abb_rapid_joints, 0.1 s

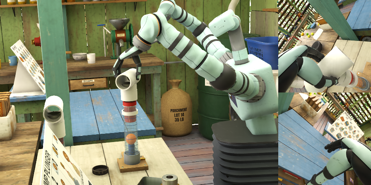R joints 145 88 -89 99 -113 108 -172, 493 -277 362, 0 0 -100, 100 0 0, 81, tips 13 -10 103, 18 89 104, 3 90 105. L joints 103 87 -46 64 132 -113 30, 563 457 329, 0 0 -100, -97 25 0, 48, tips 15 -11 104, 17 -71 105, 3 -72 105. Torso joints 165. Base. Camera 481 1836 601, 3 -97 -23, -100 -3 -4
T_ROB_R: MoveAbsJ [144.8,88.0,-88.6,99.4,-113.2,108.1,-172.3], vmax, fine, tool0;
T_ROB_R: g_MoveTo 80.6;
T_ROB_R: Set_thumb [12.6,-10.3,103.3];
T_ROB_R: Set_index [17.8,89.0,104.3];
T_ROB_R: Set_middle [3.4,89.6,105.3];
T_ROB_L: MoveAbsJ [102.8,86.6,-46.0,64.4,132.1,-113.5,29.8], vmax, fine, tool0;
T_ROB_L: g_MoveTo 48.0;
T_ROB_L: Set_thumb [14.5,-10.9,104.4];
T_ROB_L: Set_index [17.1,-71.1,105.4];
T_ROB_L: Set_middle [2.5,-71.9,104.9];
Set_torso [164.9];
Set_base [0.0,0.0,0.0];

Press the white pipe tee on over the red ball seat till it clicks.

T_ROB_L: MoveAbsJ [101.6,87.2,-45.8,65.9,132.0,-112.2,29.9], vmax, fine, tool0;
T_ROB_L: g_MoveTo 33.0;
T_ROB_L: Set_thumb [17.6,-50.8,89.6];
T_ROB_L: Set_index [16.9,-43.9,99.4];
T_ROB_L: Set_middle [3.0,-56.4,101.9];
